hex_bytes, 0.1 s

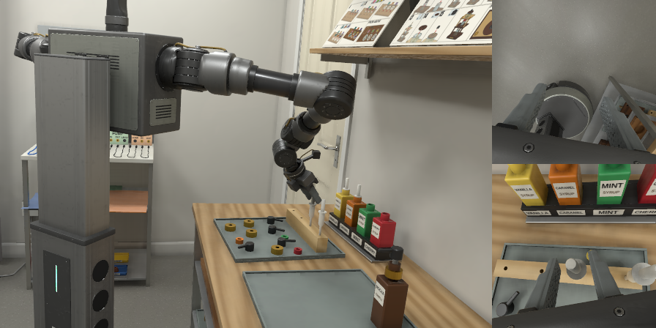R 257 439 1484, 56 76 32, 50 0 -87, 36. L -626 363 1937, 0 100 0, 96 0 28, 68. Base. Camera 598, 2 22 97, 100 -7 0

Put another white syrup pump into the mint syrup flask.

800800800800800800FFF80080080080080080062E800800800
